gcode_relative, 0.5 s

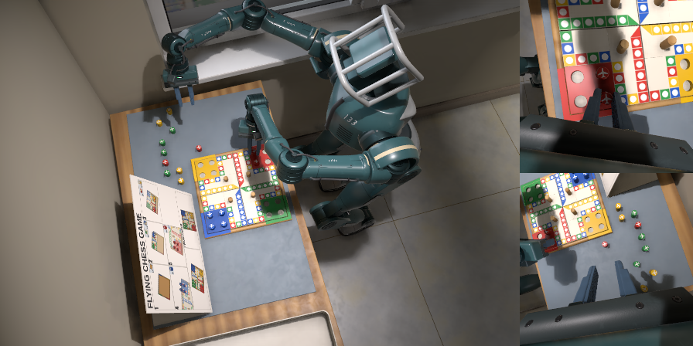R 588 -231 214, 7 44 -89, 98 -18 -1, 30. L 405 -59 43, 18 38 -91, 91 -42 1, 18. Base. Camera 589 673 1576, -11 -38 -92, -95 31 -2

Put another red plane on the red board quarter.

T2 G91 G1 X0.2 Y0.4 Z-5.1 A0.0 B0.0 C-0.5 S0.0
